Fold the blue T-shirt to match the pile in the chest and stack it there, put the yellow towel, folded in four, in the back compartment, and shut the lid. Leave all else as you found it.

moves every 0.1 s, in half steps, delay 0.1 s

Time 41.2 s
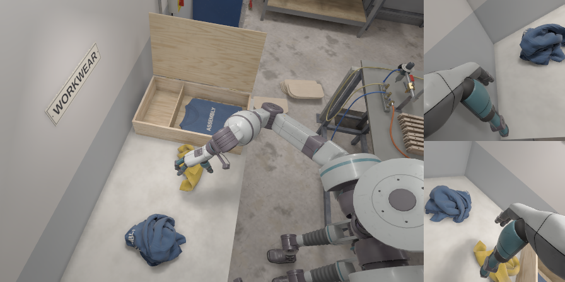C557 R497765384499600500400499495119t521486652i530630654m506630655e592762463 L508790251500600501600500506119t521513652i530370654m506370654e597829250

hold
B500498498
B499493491
B498485482
B497478474
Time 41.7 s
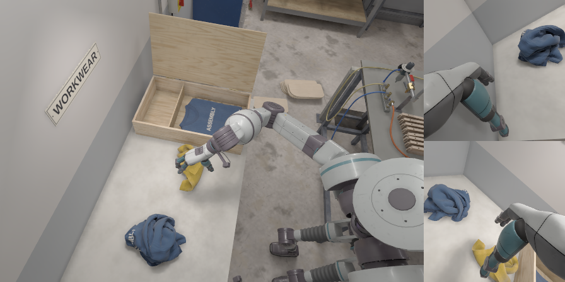C557 R499765390500600501400500497119t521486652i530630654m506630655e596762468 L507790257500600502600500503119t521513652i530370654m506370654e596829254

B496472468
B495469463
B494467460
B494467460
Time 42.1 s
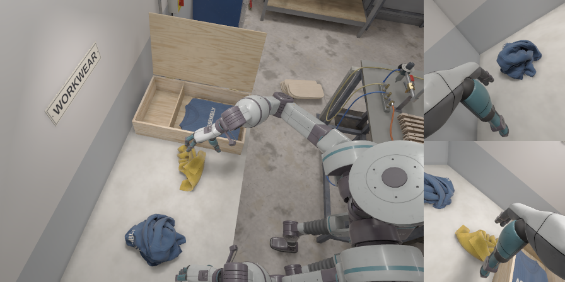C557 R510765422500600500400500508119t521486652i530630654m506630655e614762488 L504790289500600501600500492119t521513652i530370654m506370654e592829276

B495469463
B496473467
B497478473
B498484481
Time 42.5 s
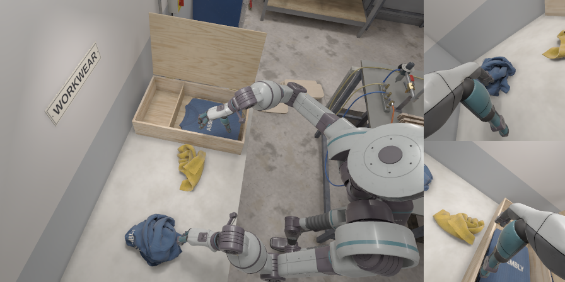C557 R523765450499600500402499518119t521486652i530630654m506630655e634762505 L504790318500600501598500482119t521513652i530370654m506370654e590829296

B499492490
hold
hold
hold
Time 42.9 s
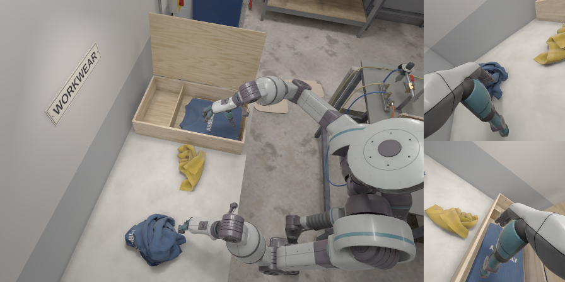C557 R526765454499600500402499520119t521486652i530630654m506630655e637762507 L504790322500600501598500481119t521513652i530370654m506370654e590829299

hold
hold
R483514477t500501501i500499501m500498500
R463526449t500505501i500495501m500495500
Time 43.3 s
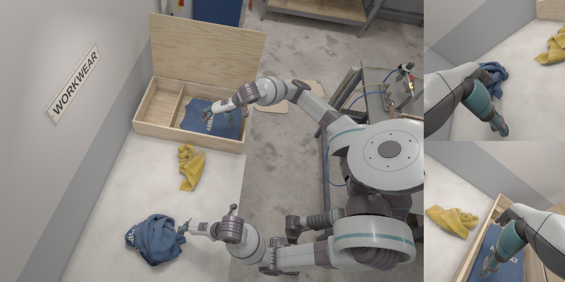C557 R525766452499600500402499520119t521487652i530629654m506630654e635763506 L504790323500600501598500481119t521513652i530370654m506370654e590829299

R453532435t500508501i500494501m500492500
R454532437t500506501i500495500m500494500
R458532439t500507501i500496499m500494500
R459530441t500508500i500498498m500494500
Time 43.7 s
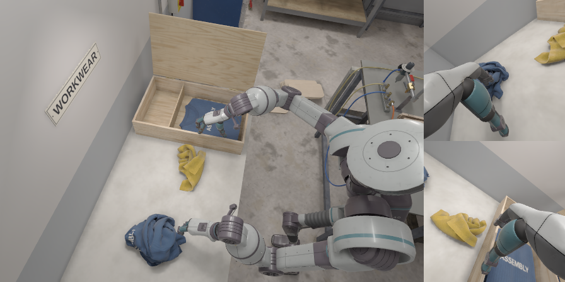C557 R515773439500600500402500520106t521494653i530618657m506622654e622769499 L504790322500600501598500481119t521513652i530370654m506370654e590829299

R458530439t500508500i500498498m500492500e444530455
R456530438i500496499m500491500e446530454
R456532438500500500500t500503498i500493499m500490500e448526454
R457532441t500505500i500491500m500489500e452522456
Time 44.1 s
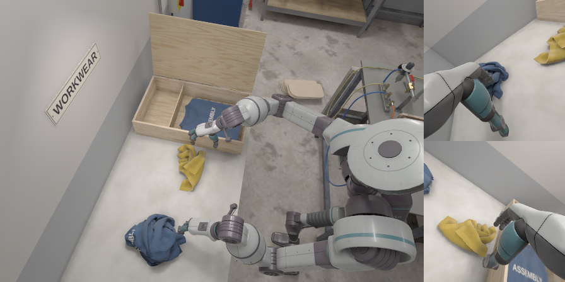C557 R505779426500600500402500520088t522503653i530612655m506611654e610775489 L504790323500600501598500481119t521513652i530370654m506370654e590829299

R457532441t500508500i500490500m500489500e454522456
R459534441t500510500i500490500m500489500
R461542442t500511500i500490500m500495500
R460542444t500510500i500496500m500495500
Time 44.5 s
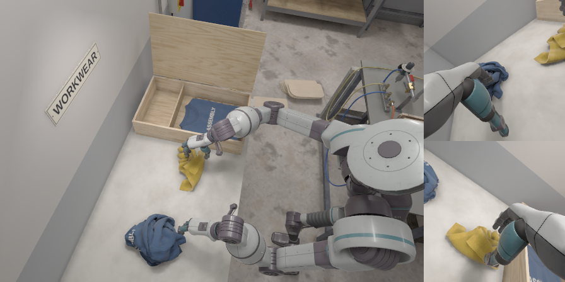C557 R496787413500600500402500520065t522514653i530599655m506598655e600779480 L504790323500600501598500481119t521513652i530370654m506370654e590829299

R462546445t500503500i500495500m500496500
R464548445t500503500i500495500m500495500e472526452
R464550445t500503500e475528451
R464550445t500504500i500496500m500497500e474524453
